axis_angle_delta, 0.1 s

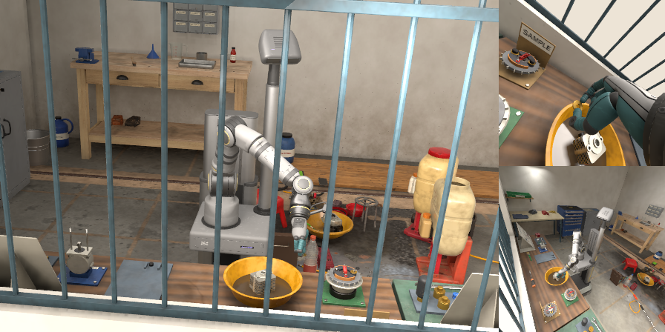R 461 298 951, 17 12 -98, 97 -21 14, 8, tips 15 25 90, 15 52 91, 5 38 54. Base. Camera 1966 224 1796, -93 -6 -35, -9 99 5

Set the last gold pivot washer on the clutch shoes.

position: -1.9 5.5 -0.3; rotation: -0.40 0.52 0.75 9.0; gripper: 0.0; thumb: 0.0 0.4 -0.2; index: 0.1 -0.3 -0.1; middle: 0.0 0.0 0.0
base: 0.0 0.0 0.0
